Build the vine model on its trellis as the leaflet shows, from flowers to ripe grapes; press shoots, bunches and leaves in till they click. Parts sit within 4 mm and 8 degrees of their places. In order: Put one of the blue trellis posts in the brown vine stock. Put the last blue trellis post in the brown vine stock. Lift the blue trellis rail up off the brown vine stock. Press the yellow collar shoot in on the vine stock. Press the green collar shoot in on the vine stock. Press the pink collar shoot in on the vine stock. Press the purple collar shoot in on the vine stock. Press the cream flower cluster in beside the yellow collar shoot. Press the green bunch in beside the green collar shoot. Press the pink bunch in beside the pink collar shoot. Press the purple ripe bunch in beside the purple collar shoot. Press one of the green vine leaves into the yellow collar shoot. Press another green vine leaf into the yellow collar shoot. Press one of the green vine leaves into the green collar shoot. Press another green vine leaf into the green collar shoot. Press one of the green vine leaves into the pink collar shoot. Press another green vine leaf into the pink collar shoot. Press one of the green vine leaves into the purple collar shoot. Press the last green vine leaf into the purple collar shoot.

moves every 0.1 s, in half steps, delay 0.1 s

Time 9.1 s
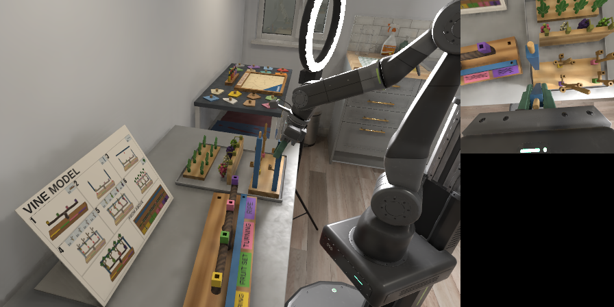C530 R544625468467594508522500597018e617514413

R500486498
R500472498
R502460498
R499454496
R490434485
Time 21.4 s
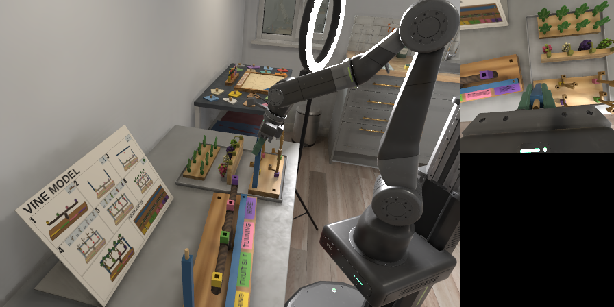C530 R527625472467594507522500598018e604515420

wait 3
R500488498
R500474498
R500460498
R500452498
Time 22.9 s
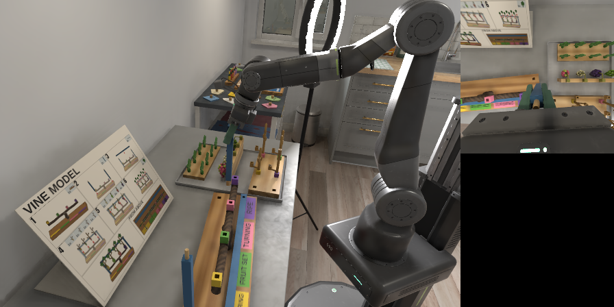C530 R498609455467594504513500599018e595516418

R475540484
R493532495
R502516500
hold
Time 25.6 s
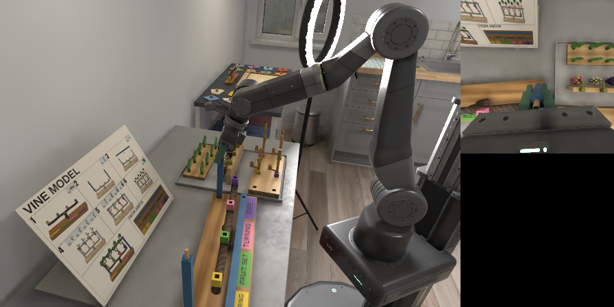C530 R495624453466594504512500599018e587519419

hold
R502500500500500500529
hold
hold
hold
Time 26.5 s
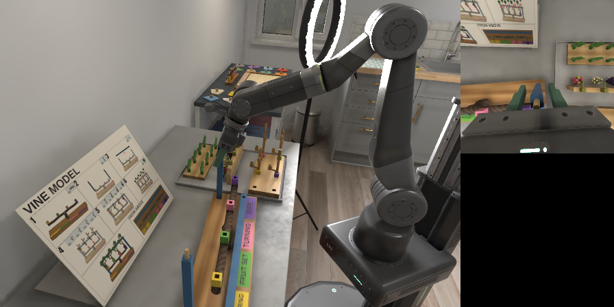C530 R495624453466594504512500599047e587519419

hold
hold
hold
hold
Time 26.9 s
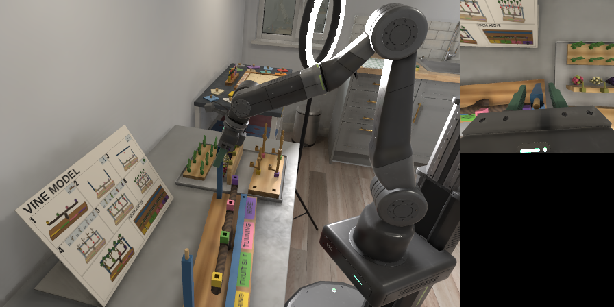C530 R495624453466594504512500599047e587519419

hold
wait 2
R502484498
R502462498
R502428500
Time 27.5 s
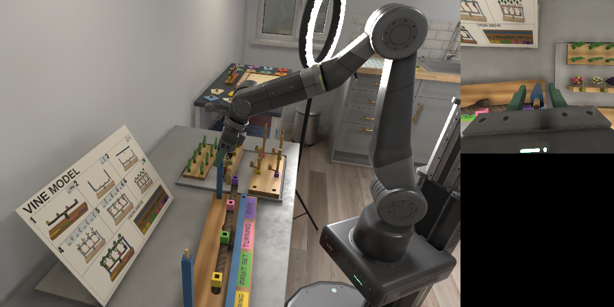C530 R495622453466594504512500599047e589518419

R502404500
R504400497
R505414495502496498482
R511442490506486497500
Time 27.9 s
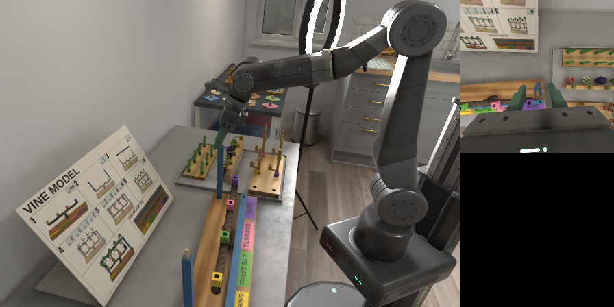C530 R496603453466594504511500599047e597516417

R519472483512472496500
R532502471519456493500
R542522461524442488500
R547534454526434488500
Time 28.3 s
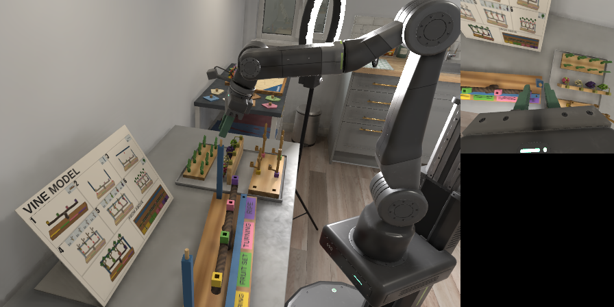C530 R499598449468595506492491599029e601515415

R549536454526430486500
R551536453526428486500
R551536453526428484500
R549534454524430484500
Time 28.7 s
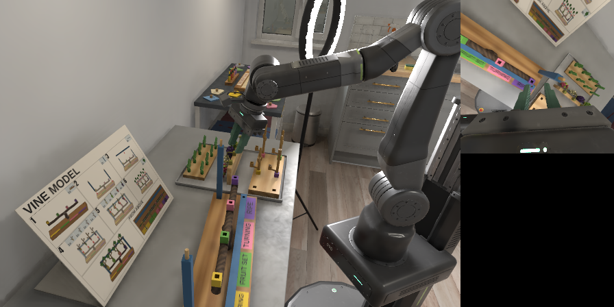C530 R509606439474596510443477579029e608514413

R547534454521430482500
R546532458519434483500
R543532463516442485500
R532540473512456488500
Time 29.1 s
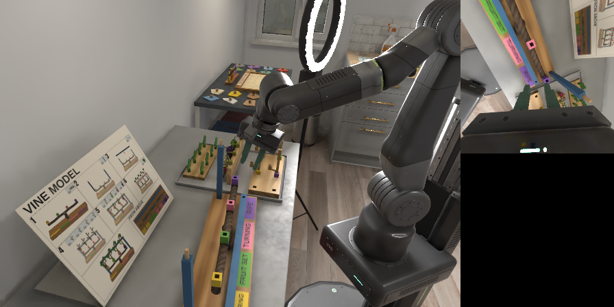C530 R519613430480597514410476536029e613514412

R521548480509470490500
R510544488503484495500
R505532495500494498500
R502514500500498500500
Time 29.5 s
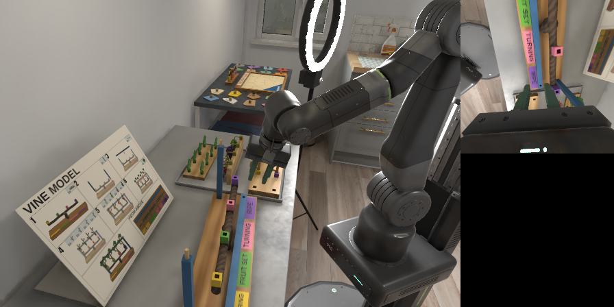C530 R524623425483597516402481511029e610514411

R502504500
hold
hold
hold
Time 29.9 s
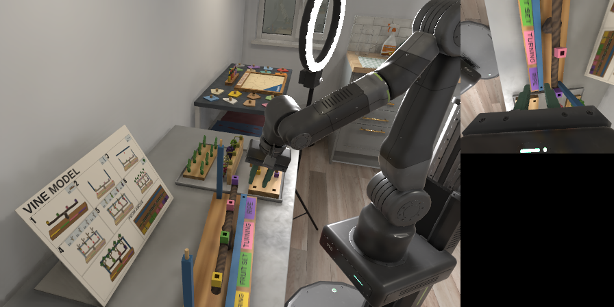C530 R525624425483597516402481511029e610514411

hold
R498500500
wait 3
R498504486
R495510466
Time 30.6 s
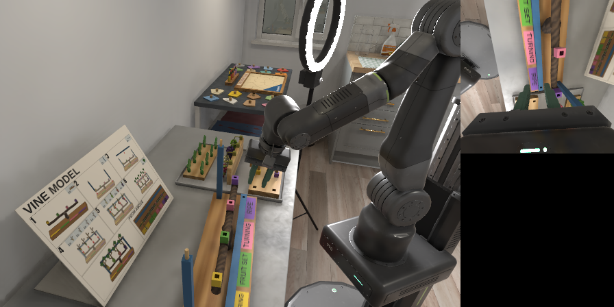C530 R524624425483597516402481511029e609514411

R490518439
R485526419500502500500
R481540418
R479554433
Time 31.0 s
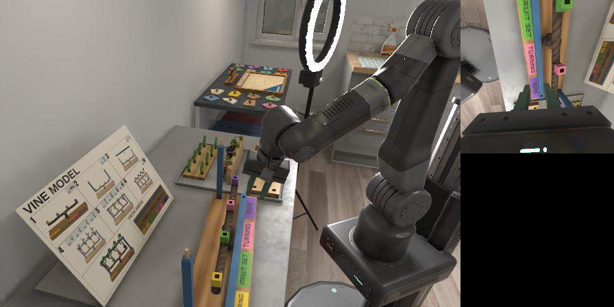C530 R522629412483597517403481512029e602515407

R478570463
R478580489
R480580501
R484572503
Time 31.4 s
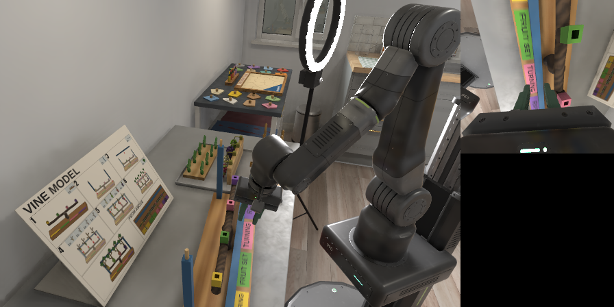C530 R517642405483597517402481512029e590518402

R486556502
R490542502
R494530501
R496522501
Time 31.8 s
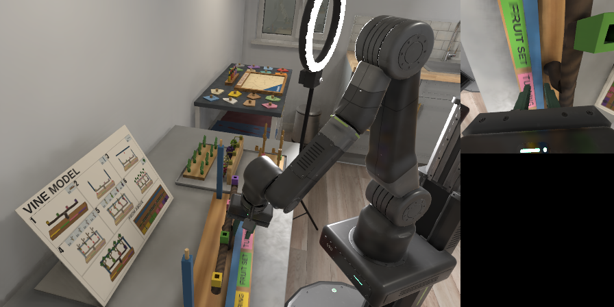C530 R514655405483597516402481512029e577523398

R498512500
hold
hold
R500498500500500500493
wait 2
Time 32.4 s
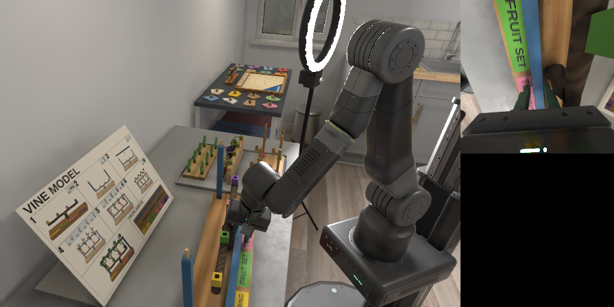C530 R513658405483597516403481512028e574525397

hold
R502500500500500500493
R502500500500500500493
hold
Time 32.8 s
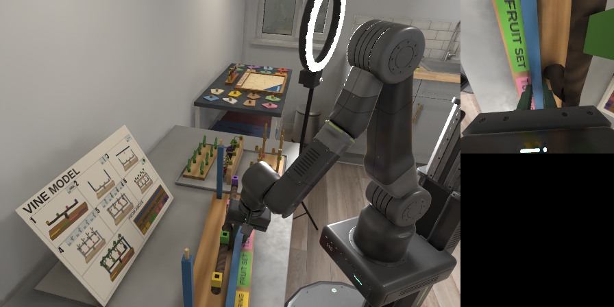C530 R513658405483597516403481512021e574525397

R502500500500500500493
hold
hold
R506484501
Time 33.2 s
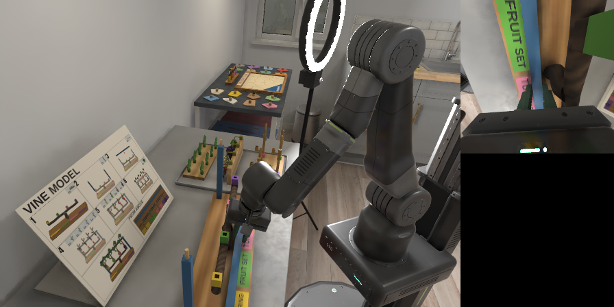C530 R513658405483597516403481512020e574524397

R512462500
R520428499
R526398498
R522374498
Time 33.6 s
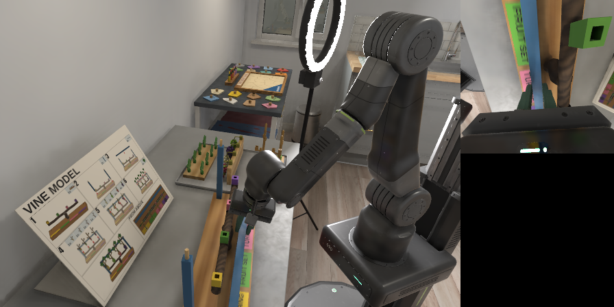C530 R516644405483597516403481512020e588519401

R512362498
R494360501500500498500
R478364504499500496500
R450374506499500494500
